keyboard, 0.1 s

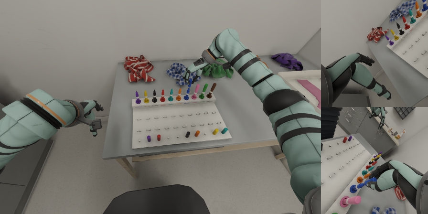R 152 383 455, -1 100 -1, -100 -1 -9, 8, tips 14 29 105, 20 48 105, 5 51 105. L -210 362 222, 0 100 0, 13 0 -99, 81, tips 13 10 103, 18 -89 104, 3 -90 105. Base. Camera 539, 2 79 62, 100 -2 0

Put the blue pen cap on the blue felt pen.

R> x8 thumb -1 -1 0 index 1 1 1
